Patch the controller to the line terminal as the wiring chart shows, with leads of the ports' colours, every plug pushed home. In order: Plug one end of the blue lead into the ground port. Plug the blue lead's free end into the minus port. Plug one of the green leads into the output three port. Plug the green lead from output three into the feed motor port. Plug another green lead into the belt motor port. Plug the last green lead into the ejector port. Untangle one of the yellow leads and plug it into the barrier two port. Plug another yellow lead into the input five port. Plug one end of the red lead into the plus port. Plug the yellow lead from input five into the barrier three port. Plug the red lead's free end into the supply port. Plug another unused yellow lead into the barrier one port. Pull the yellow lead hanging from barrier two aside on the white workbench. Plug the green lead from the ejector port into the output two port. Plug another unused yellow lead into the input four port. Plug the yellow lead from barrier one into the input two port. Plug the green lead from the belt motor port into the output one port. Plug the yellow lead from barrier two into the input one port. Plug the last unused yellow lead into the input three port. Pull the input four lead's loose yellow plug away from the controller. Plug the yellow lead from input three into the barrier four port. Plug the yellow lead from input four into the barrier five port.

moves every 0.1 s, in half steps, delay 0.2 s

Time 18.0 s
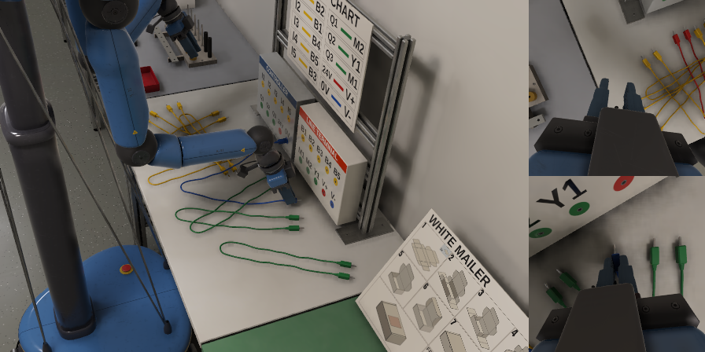C540 R537789569542591504509500400011e439723537 L459754703549587492485500401026e395723638

R537454416499468502500
R553482415497466501500
R558502448498474499500
R552512483498486499500
R531510499
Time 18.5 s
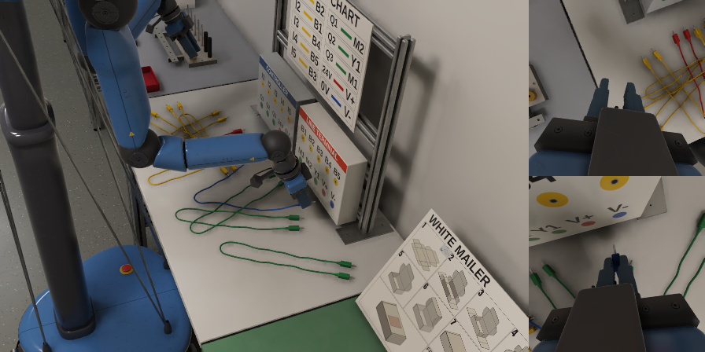C540 R546777550539591515534501406011e442723536 L459754702549587492485500401026e395723638

hold
R497498501500500500500
hold
hold
hold
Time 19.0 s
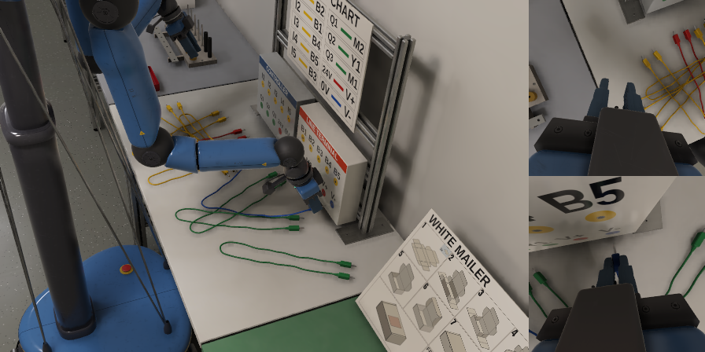C540 R552779550538591516538500408011e449722536 L459754703549587492485500401026e395723638

R504500500
R507498503
R509496504501500498500
R509498504
R510498502
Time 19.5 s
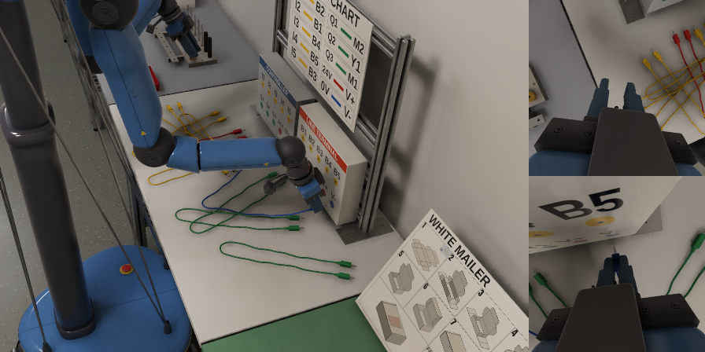C540 R553779550538591516538500408011e450722536 L459754703549587492485500401026e395723638

R512498503
R511500505
R511500505
R509500504
R509498504
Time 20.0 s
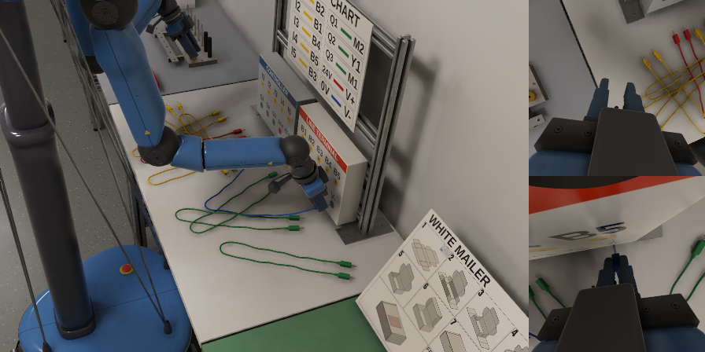C540 R556779551539591516538500408011e453721536 L459754702549587492485500401026e395723638

R511498505
R513498506
R514498507
R514498507
R516498508
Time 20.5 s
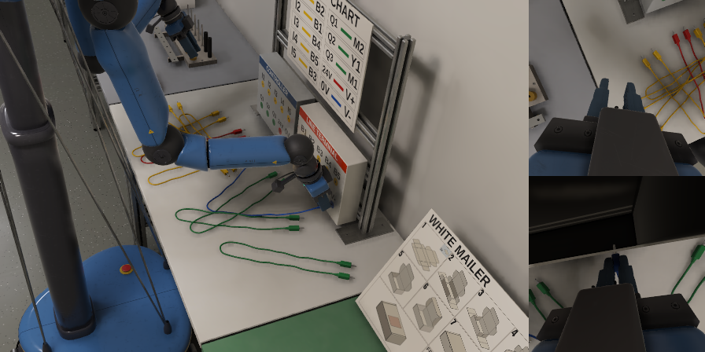C540 R558779552538591516538500407011e456721537 L459754702549587492485500401026e395723638

R521498508
R521500508
hold
hold
R505498503
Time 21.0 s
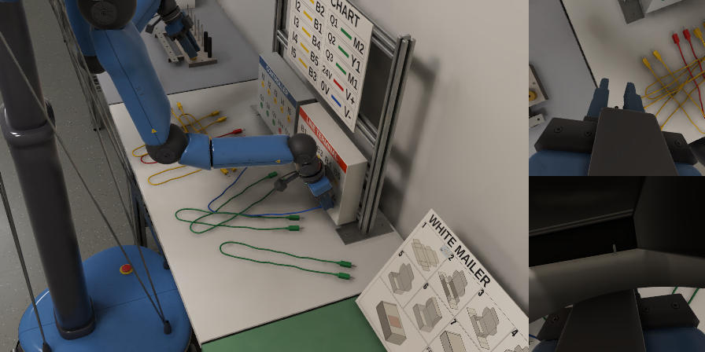C540 R559779552537591516538500408011e458720537 L459754702550587492485500401026e395723638

R498498499
R496498500
hold
R497498501
hold
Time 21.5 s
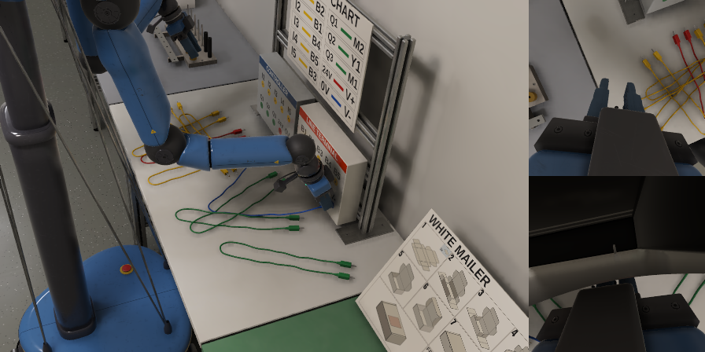C540 R559779552539591516538500407011e456721537 L460754703549587492485500401026e395723638

R498498499500500500500
hold
hold
hold
R498498499500500500515
hold
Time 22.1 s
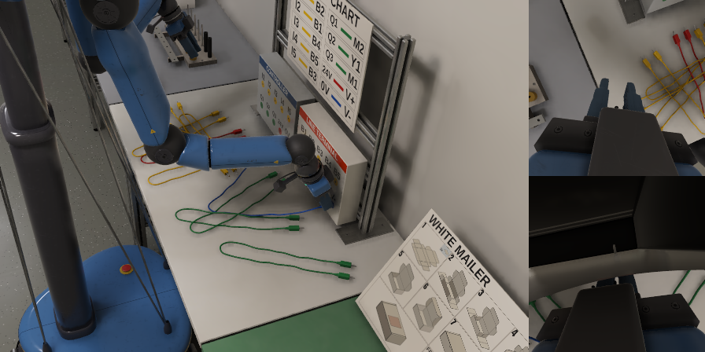C540 R559779552539591516538500407011e456721537 L460754703549587492485500401026e395723638

hold
hold
R497498501
R485484504
R468468512500498500500
R449464538500494500500
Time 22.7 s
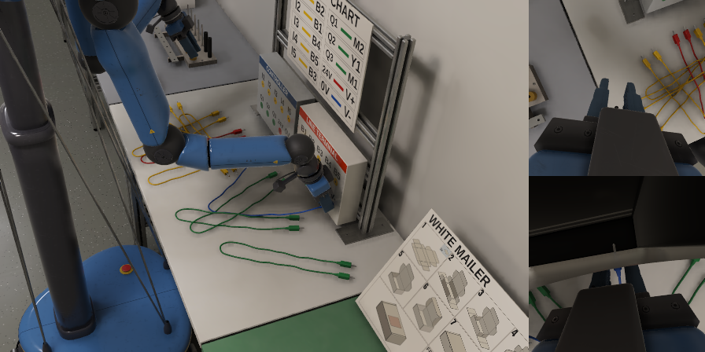C540 R558779552539591516538500407026e456721537 L459754702549587492485500401026e395723638

R434470566500490500500
R430482584500488500500
R433496592502488501500
R437506596502490501500
R441514598500490500500
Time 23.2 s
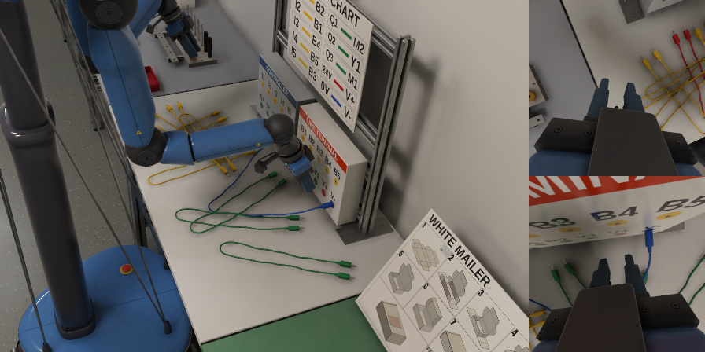C540 R544771565538591518544499410026e444723537 L459754702549587492485500401026e395723638

R443522597502488501500
R444528595502488501500
R455530576500490500500
R471530553502492501500
R487520527
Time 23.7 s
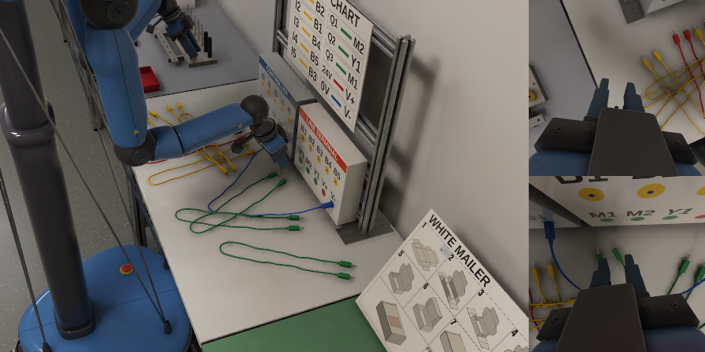C540 R527775592536591522553500415026e438723537 L459754702549587492485500401026e395723638

R496508509
hold
hold
R501532498500498500494
R501562498500496500500
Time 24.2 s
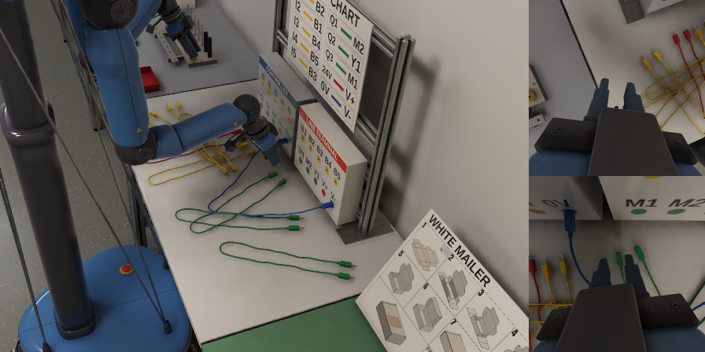C540 R523780600535591524556500417026e439723538 L459754703549587492485500401026e395723638

R500558500
R500540500
R498526499
R498514499
hold
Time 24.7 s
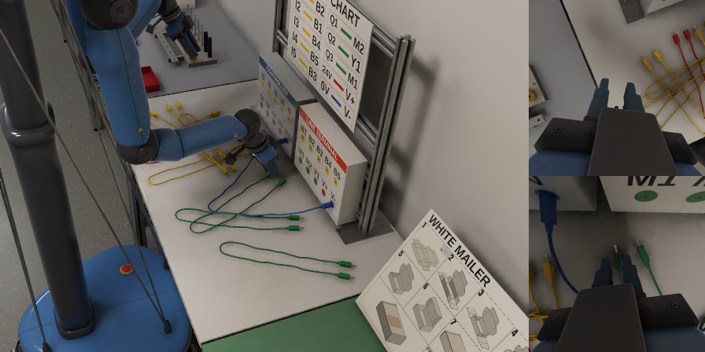C540 R524792599534591524557500418020e440723539 L459754703549587492485500401026e395723638

hold
R500500500500500500480
hold
hold
hold
hold
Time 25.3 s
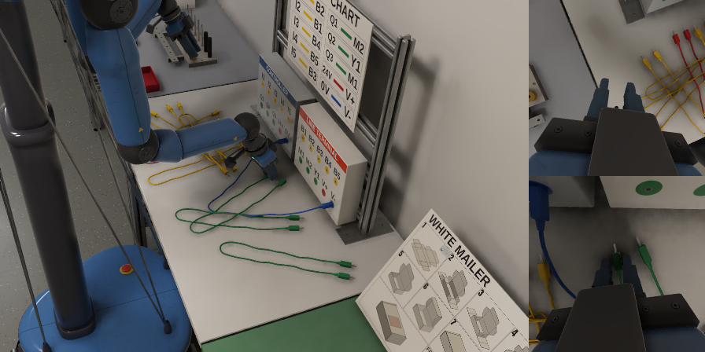C540 R523794599534591524557500418020e440723539 L459754703549587492485500401026e395723638

hold
hold
hold
R497476505
R491450514500502500500
R482438534500506500500
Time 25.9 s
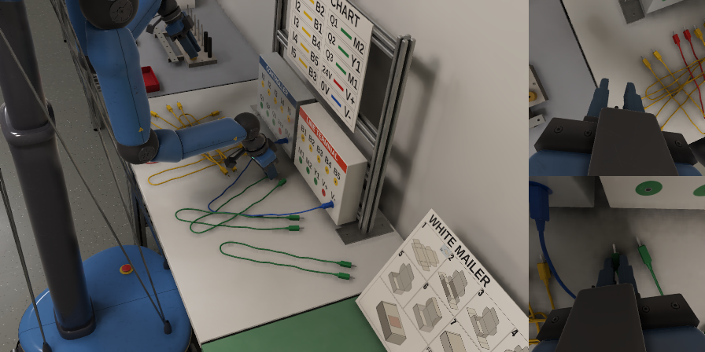C540 R523793599534591524557500418011e440723539 L459754703549587492485500401026e395723638

R472436555500510500500
R466444572499512502500
R462458581499512502500
R465472589500512500500
R469484594500514500500
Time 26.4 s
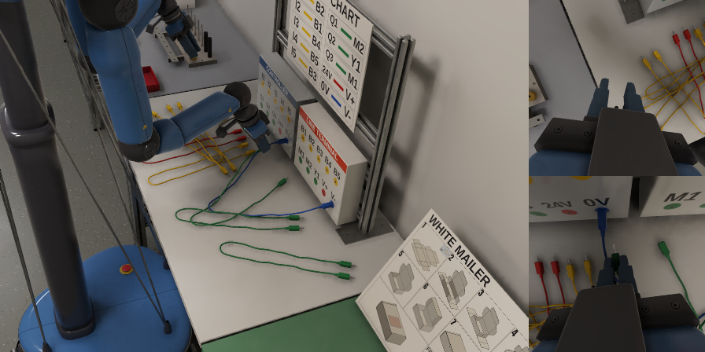C540 R516777613536591521550500413011e440723541 L459754702549587492485500401026e395723638

R479500596499514502500
R490512592501512503500
R506520567502508501500
R519524540
R515514516
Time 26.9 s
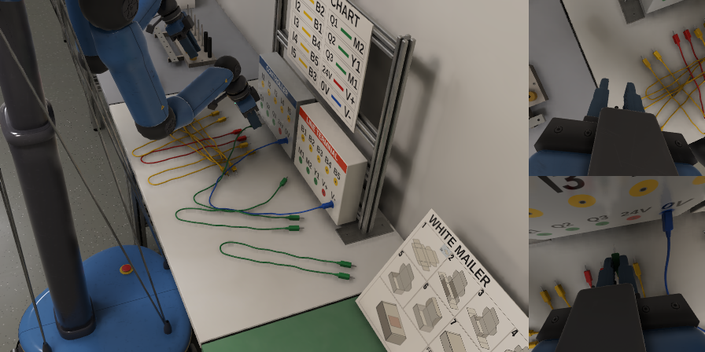C540 R511776639538591516539500408011e448719558 L459754703549587492485500401026e395723638

R505502503
R499500497500500500500
hold
hold
R502500501
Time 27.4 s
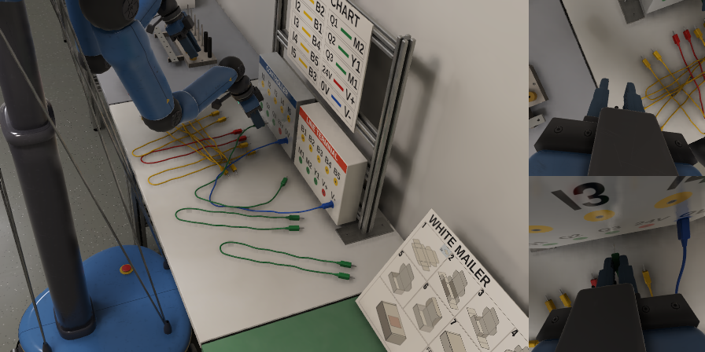C540 R513779642538591516538500408011e451717564 L459754702549587492485500401026e395723638

R505498503
R510496502
R510498502
R510498502
R510498502
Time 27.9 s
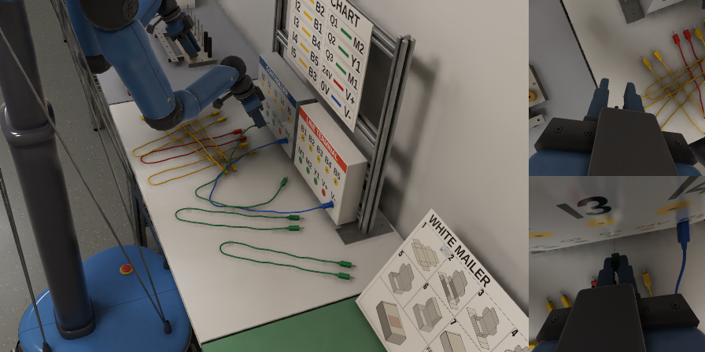C540 R515779642538591516538500408011e452717565 L459754703549587492485500401026e395723638

R511500505
R511500505
R511498505
R509498504
R509498504501500498500
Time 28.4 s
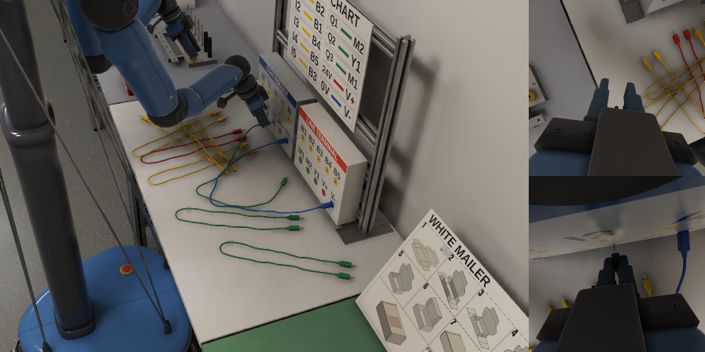C540 R518779644538591516538500408011e453716566 L459754703549587492485500401026e395723638

R511500505
R514498507
R514498507
R516498508
R518500508
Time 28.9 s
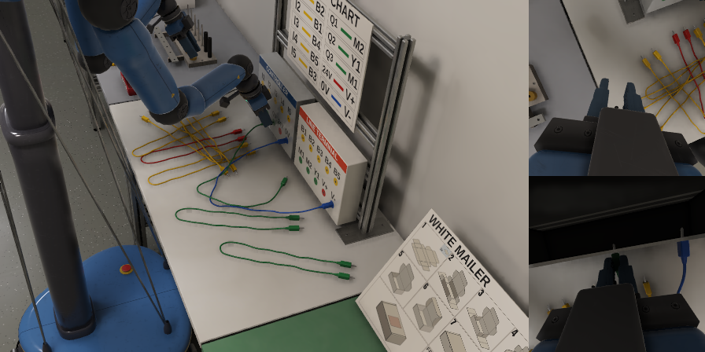C540 R519779644538591515538500407011e455715568 L459754702549587492485500401026e395723638

R520500509
hold
hold
hold
R505498503
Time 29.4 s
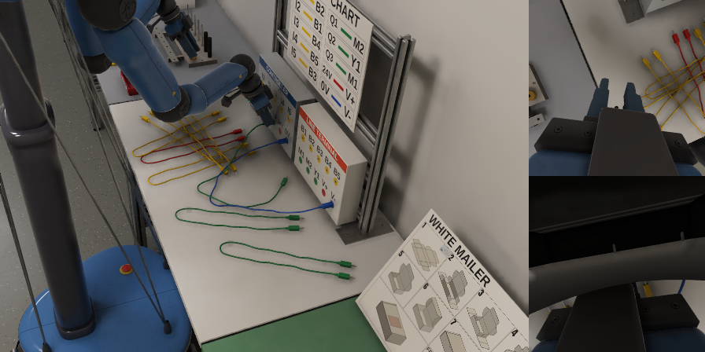C540 R521779645538591515538500407011e456714569 L459754702550587492485500401026e395723638

R498498499
R496498498
R496498498
hold
hold
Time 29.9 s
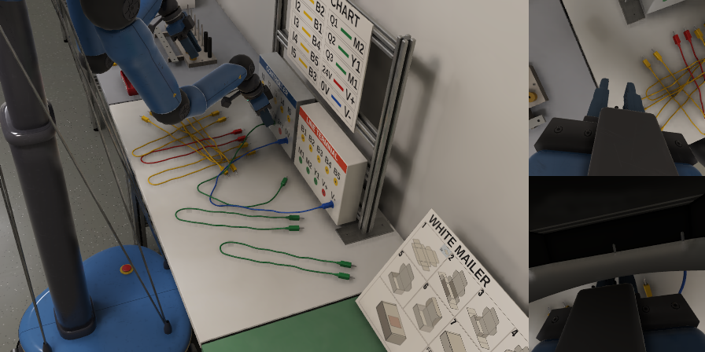C540 R520779645539591516538500407011e455715568 L460754703549587492485500401026e395723638

R498498499
hold
hold
hold
R498498499
hold
hold
hold
R498498499500500500515
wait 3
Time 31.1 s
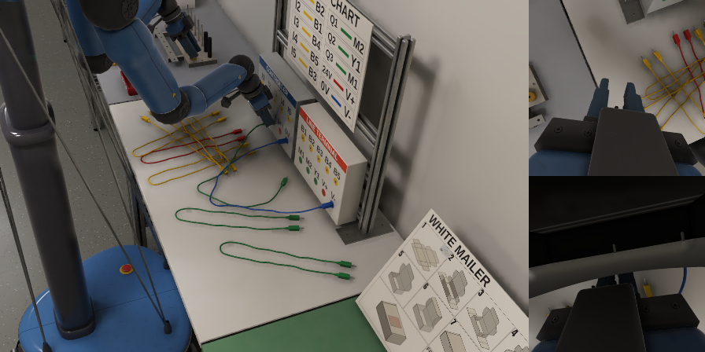C540 R520779645539591516538500407011e455714568 L459754703549587492485500401026e395723638

hold
R488490492500498500500
R470474479500492500500
R463464452500478500500
R469460419500462500500
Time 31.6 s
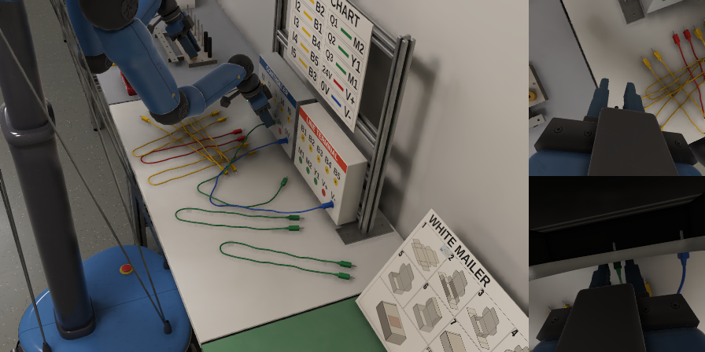C540 R519778644539591516539500408026e454715567 L459754703549587492485500401026e395723638

R491470396500450500500
R516488390500446500500
R537504393500448500500
R550514398500450500500
R557524403500454500500
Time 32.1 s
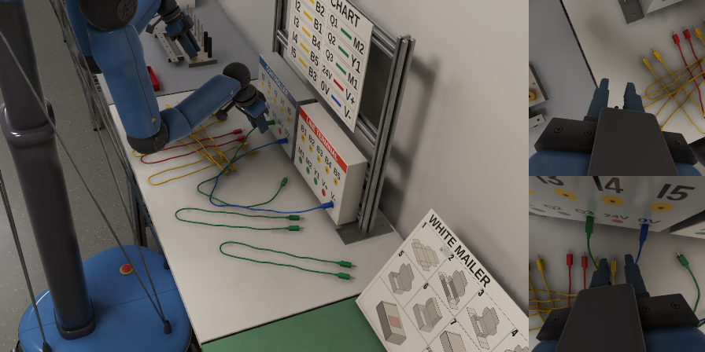C540 R515770622530591529569500428026e444722546 L459754702549587492485500401026e395723638

R558530405498458499500
R550532422498472499500
R537534444498488499500
R521526470
R507510490
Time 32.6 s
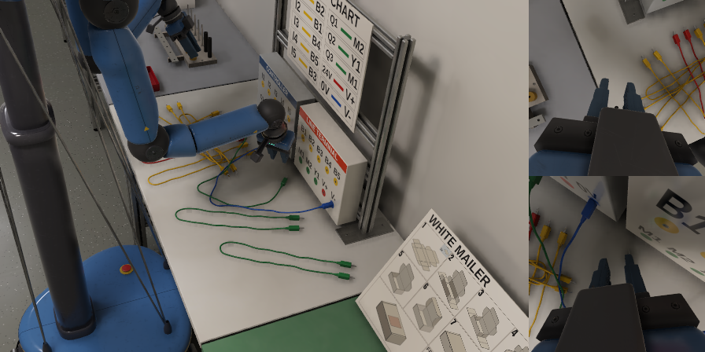C540 R529776596516591539592501461026e447722541 L459754703549587492485500401026e395723638

hold
hold
R498506499500500500494
R501534498
R501558498
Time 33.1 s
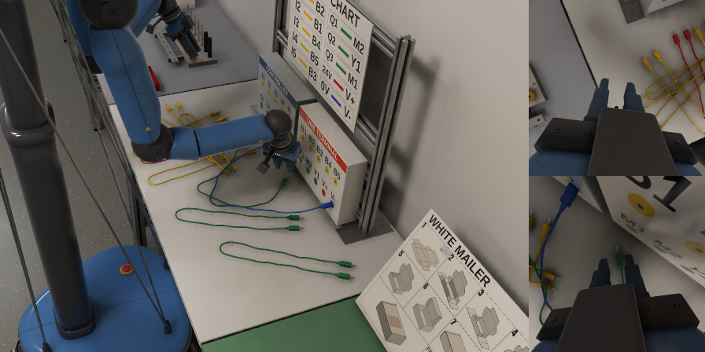C540 R532780592516591539592500462026e448722540 L459754703549587492485500401026e395723638

R501556498500498500500
R500540500
R500524500
R498512499
R498504499
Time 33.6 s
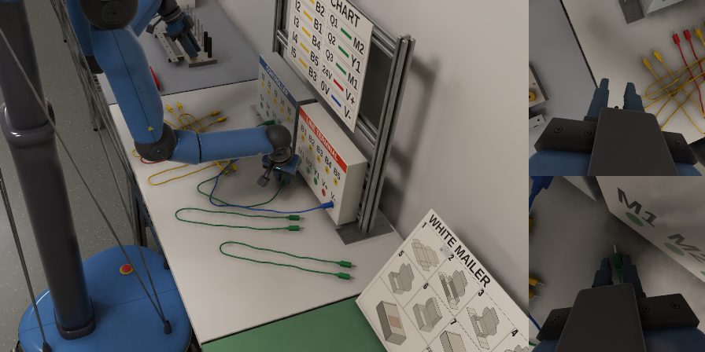C540 R532792592515591539593500463020e450722541 L459754702549587492485500401026e395723638

hold
R500500500
R500500500500500500480
hold
hold
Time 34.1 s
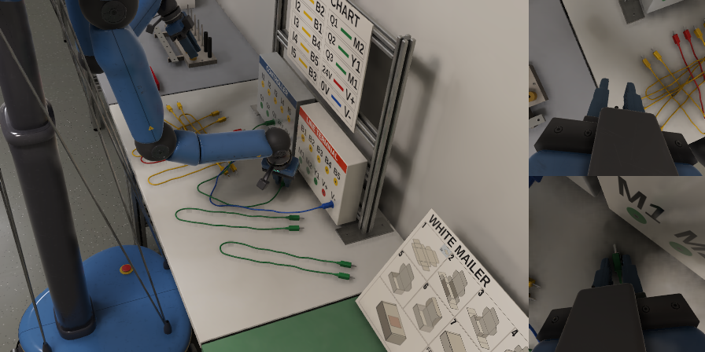C540 R532794592515591539593500463020e450722541 L459754702549587492485500401026e395723638

hold
hold
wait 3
R496472500500506500500
R490444498500516500500
R476430495500534500500
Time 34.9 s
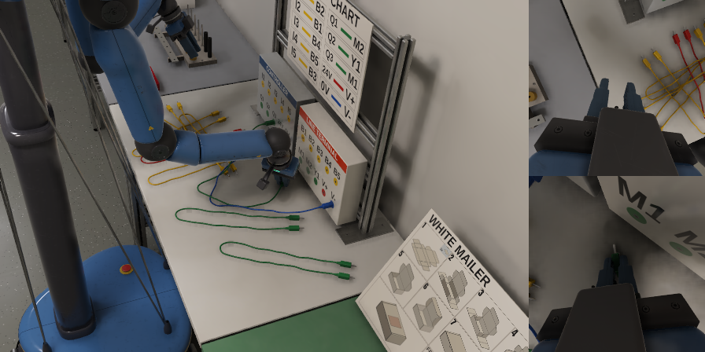C540 R532794592515591539593500463011e450722541 L459754703549587492485500401026e395723638

R460426495500550500500
R458442496500558500500
R469466501500562500500
R499494511500562500500
R532514522500556500500
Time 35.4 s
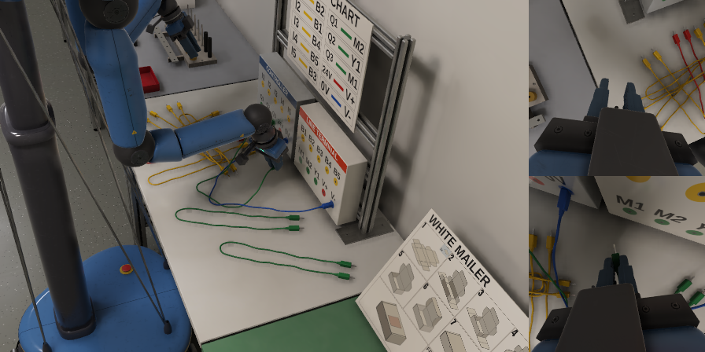C540 R525776591528591531574500432011e437723536 L459754702549587492485500401026e395723638

R546520524502538501500
R545518521502520501500
R525510512
R507500503
hold
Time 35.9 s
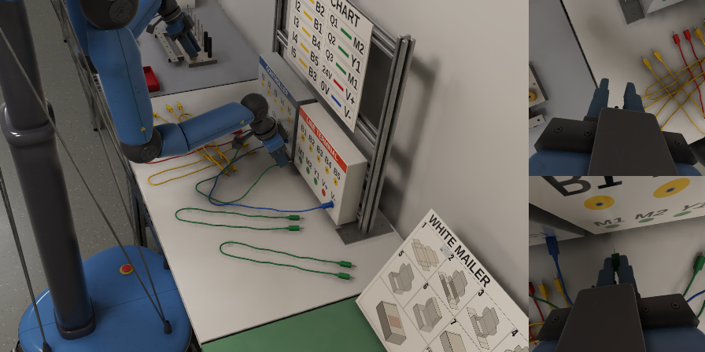C540 R532779596538591517539501408011e443723541 L460754703549587492485500401026e395723638

hold
hold
R500502500
R502500501
R506498501
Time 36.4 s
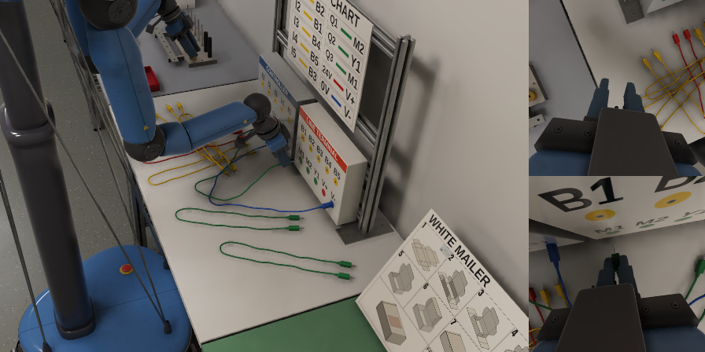C540 R532779596539591517538501408011e444723541 L459754702549587492485500401026e395723638

R510496502501500498500
R510498502
R509500504
R511500505
R511498505
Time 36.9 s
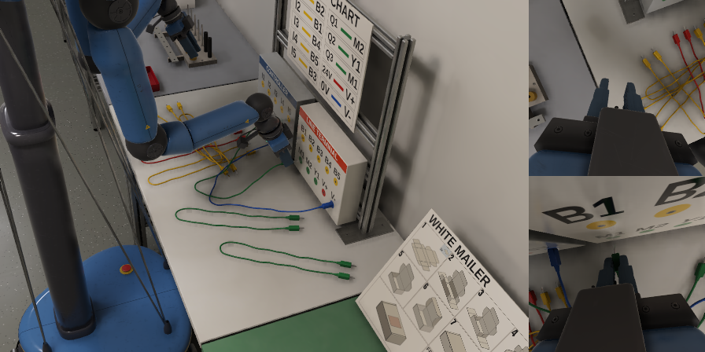C540 R534779596539590517538501408011e445723542 L459754702549587492485500401026e395723638

R509498504
R509500504
R512500503
R513498506
R513498506
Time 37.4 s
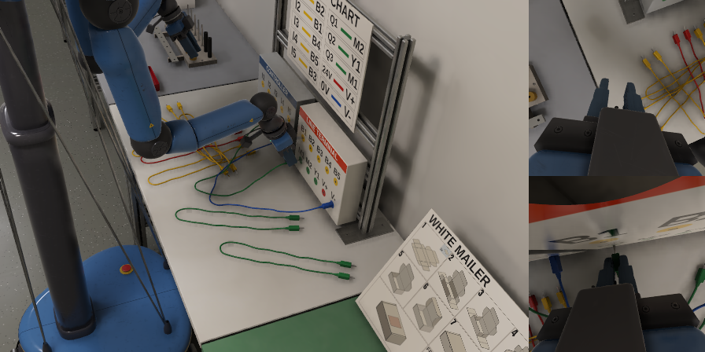C540 R537779597539591516538500408011e447722544 L459754702549587492485500401026e395723638

R514498507
R514498507
R518498508
R520498509
R518498508
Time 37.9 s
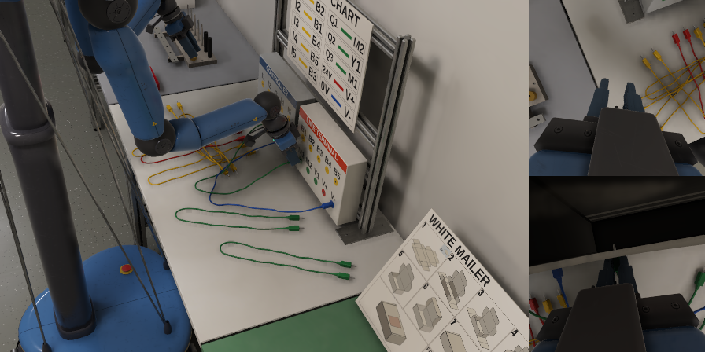C540 R539779598538591516538500408011e450721545 L459754702549587492485500401026e395723638

R516498508
hold
hold
hold
R507498503
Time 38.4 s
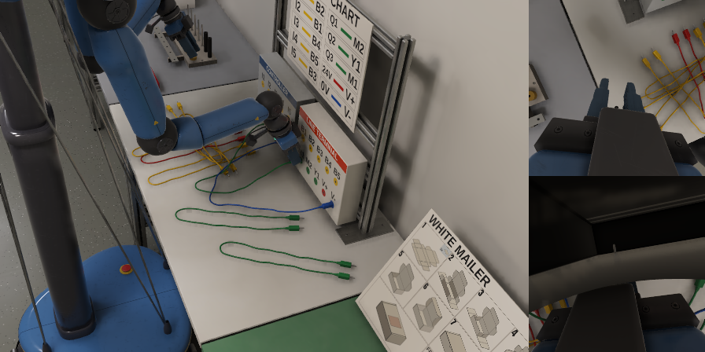C540 R540779599538591516538500408011e451721546 L459754702550587492485500401026e395723638

R497498501
R497498501
R497498501501500498500
hold
hold
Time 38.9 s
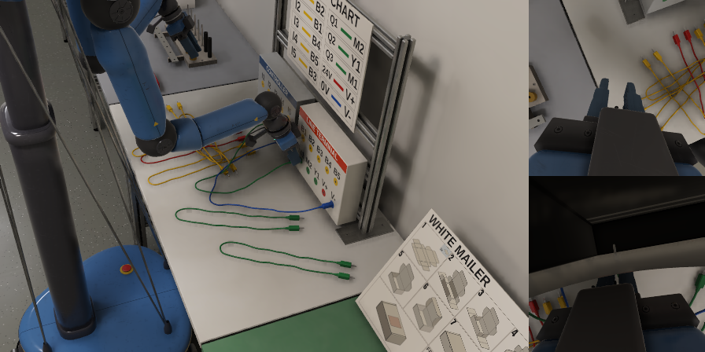C540 R540779599539591516538500408011e450722545 L460754703549587492485500401026e395723638

R498498499500500500500
hold
hold
hold
R498498499500500500515
hold
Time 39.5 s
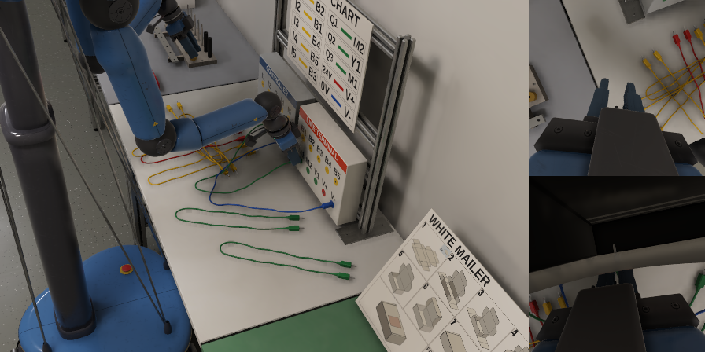C540 R540779599539590516538500407011e450722545 L460754703549587492485500401026e395723638

hold
hold
hold
hold
hold
R492484489500502500500
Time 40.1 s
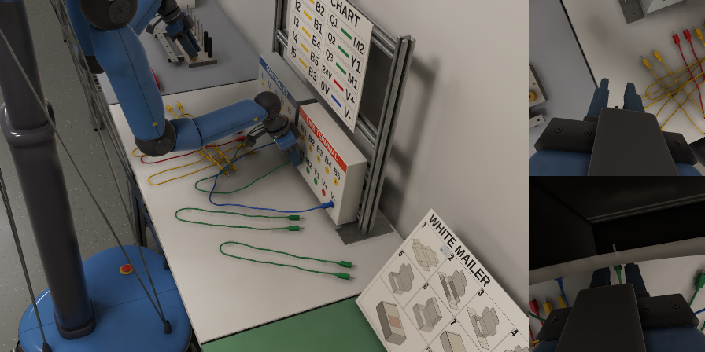C540 R539779598539590516538500407026e450722545 L459754702549587492485500401026e395723638

R481466475500504500500
R480464444500514500500
R483470413500524500500
R492486395500528500500
R502502388500530500500
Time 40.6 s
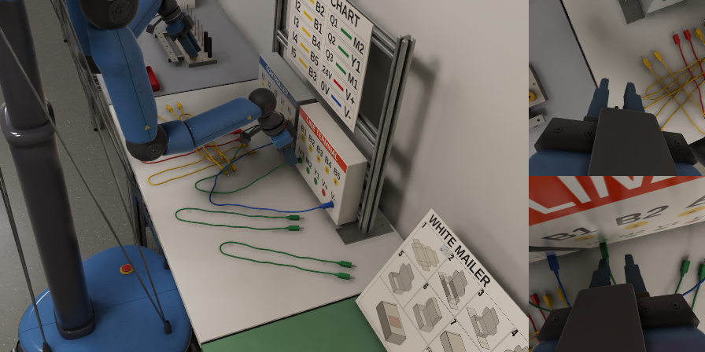C540 R536772589541590513531500405026e445723541 L459754703549587492485500401026e395723638

R510518390499532502500
R512530395497532501500
R510536418498526499500
R508534446500518500500
R503524470
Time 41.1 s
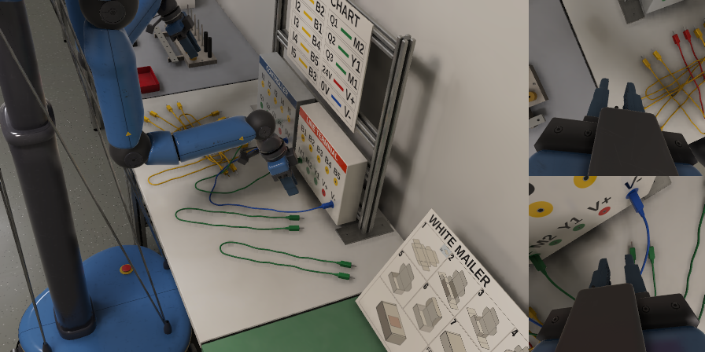C540 R537776560542591502503500400026e436723536 L459754702549587492485500401026e395723638

R501508489498502499500
hold
hold
hold
hold
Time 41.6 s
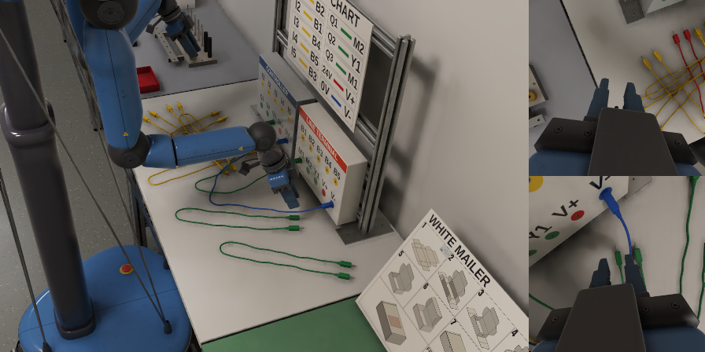C540 R538780555542591499497500400026e435723535 L459754703549587492485500401026e395723638

R502500501
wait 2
R502528501500500500494
R502556501
R500554500500498500500
R500538500
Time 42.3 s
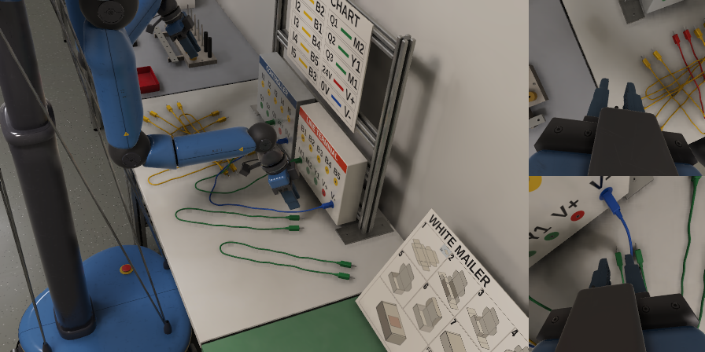C540 R538782555542591499497500400026e436723535 L459754702549587492485500401026e395723638

R498526499
R498514499
R498506499
hold
hold
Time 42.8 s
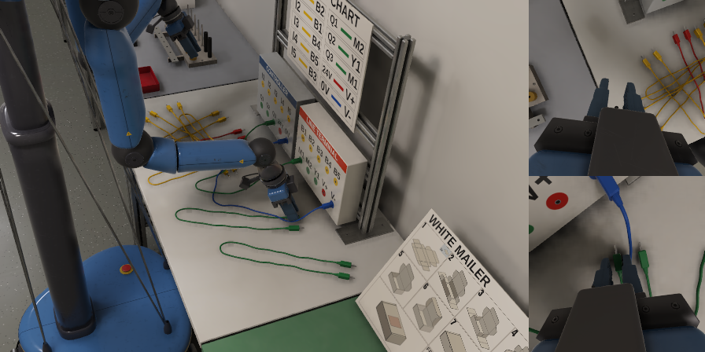C540 R538792555542591499498500400020e437723536 L459754702549587492485500401026e395723638

R500502500500500500480
hold
hold
hold
hold
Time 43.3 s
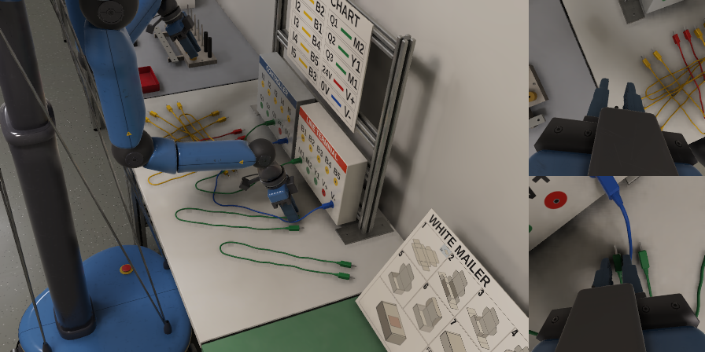C540 R538793555543590499498500400016e437723536 L459754703549587492485500401026e395723638

hold
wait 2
R496472505502498501500
R492442516502494501500
R483428545499480502500
R476430575499466502500
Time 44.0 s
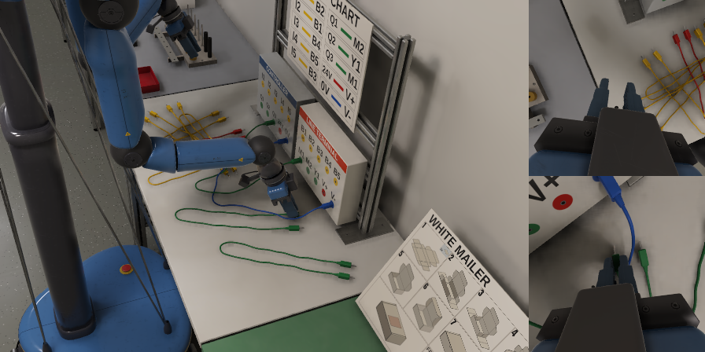C540 R537788556542591500499501400011e437723536 L460754702549587492485500401026e395723638

R481454602499456502500
R494484612499454502500
R514504588502466501500
R527514555502482501500
R523510526500492500500
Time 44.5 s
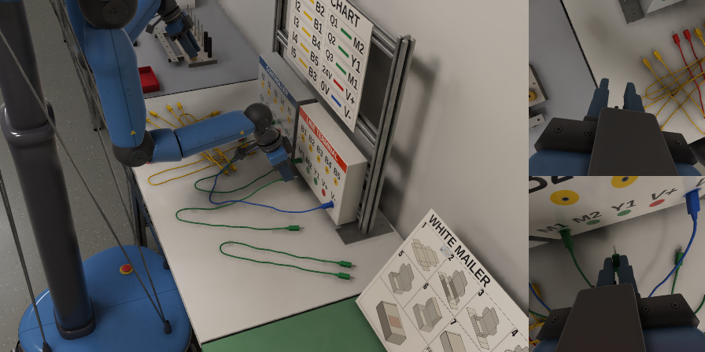C540 R534776580539591513533499406011e438723537 L459754703549587492485500401026e395723638

hold
hold
hold
hold
hold
